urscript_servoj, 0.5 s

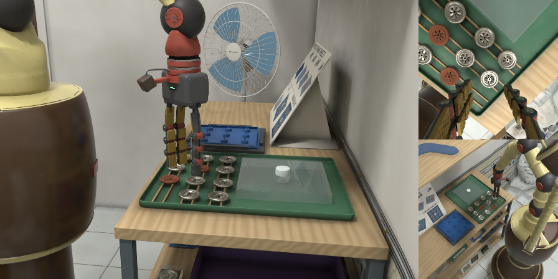R joints 24 4 44 108 0 23 -56, 415 -172 89, 1 -1 -100, 53 -85 1, 57. Torso joints 257. Camera 394 -990 388, 8 95 -30, 100 -8 0
servoj([0.4212, 0.0775, 0.7603, 1.8924, -0.0058, 0.3973, -0.9734])
rq_move(145)
set_torso([0.257])

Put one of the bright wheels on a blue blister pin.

servoj([0.4205, 0.1061, 0.7734, 1.8745, -0.0060, 0.3742, -0.9720])
